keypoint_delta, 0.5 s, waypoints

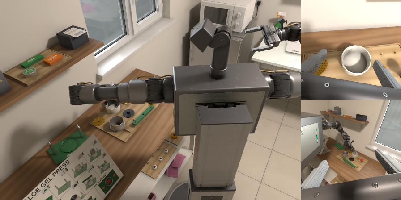R 473 599 1089, -99 15 -2, -8 -38 92, 110. L -341 1033 1167, -50 67 55, 78 9 61, 108. Base. Camera 1156, -5 66 75, 100 7 0

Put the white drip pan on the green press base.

R500500500 L524544511488487509503507490 B501500500
